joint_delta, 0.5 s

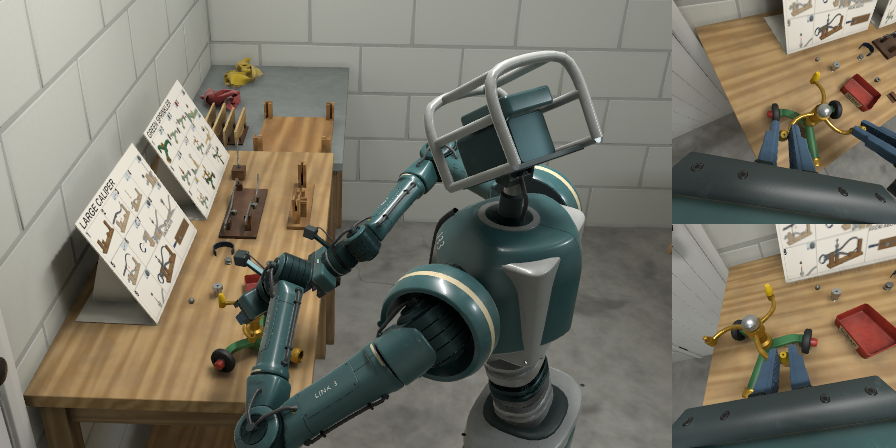R joints 85 32 -108 116 25 -53 -99, 498 -15 123, 67 38 -64, 51 -86 1, 14. L joints 44 40 -46 126 35 -93 -131, 483 149 175, 62 -12 -78, -18 -98 0, 14. Torso joints 439. Base. Camera -317 1109 1111, 45 -73 -51, -85 -53 1

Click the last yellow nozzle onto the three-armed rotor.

R500500500500500500500493 L468500468517454518520493 B500500500
